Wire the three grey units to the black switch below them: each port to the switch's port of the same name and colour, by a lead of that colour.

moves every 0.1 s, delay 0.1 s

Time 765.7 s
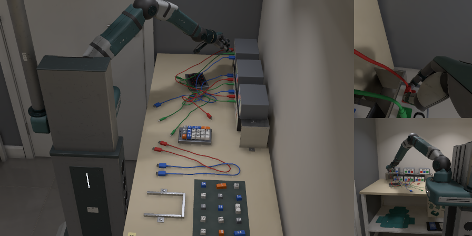C537 R568752739575566497515487598002t515535624i517558625m507545562e472667665

hold
hold
R510501496
R511501496
hold
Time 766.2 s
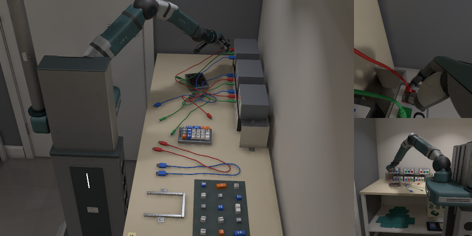C537 R568752739575566497515488598002t516535624i517559625m507545562e472667665

R512501496
hold
hold
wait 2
R506501496
R503501498
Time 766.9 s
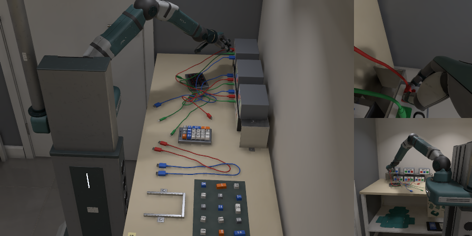C537 R569752739575566497515488598002t516535624i516559625m507545562e472668665

R501501499500500500500
R500500500
hold
R501500499500500499500
R500500500
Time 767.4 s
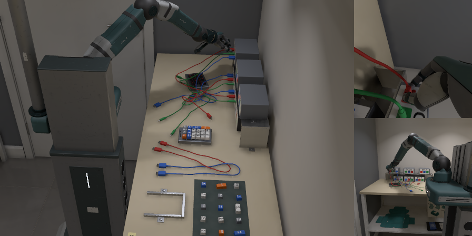C537 R568752739575566497515487598002t515535624i516559625m507545562e472667665

R500500500500500500500
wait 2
Rt504529487i506471486
Rt501510497i502490497
Rt500499500i500501500
R501500499t500497500i500503500
Rt500496500i499505500
